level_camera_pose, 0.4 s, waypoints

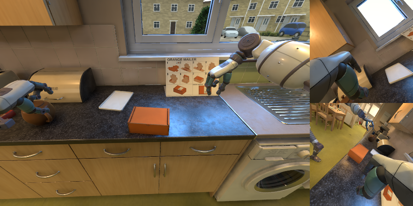R 321 311 570, 0 100 0, -100 0 -4, 15, tips 21 33 153, 23 83 155, 9 54 93. L -461 273 427, -3 75 67, 1 67 -75, 38, tips 22 -18 153, 21 -98 155, 9 -54 93. Base. Head 0 34. Camera 489, 0 56 83, 100 0 0
R580578392500600500400500496015t500500500i500500500m500500500 L385568357497575567501567425038t500500500i500500500m500500500 B500500500 E500500

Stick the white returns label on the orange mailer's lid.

R579577392500600500400500496016i499500500 L384569357498575567502567425039t500501500 B500547500 E499500
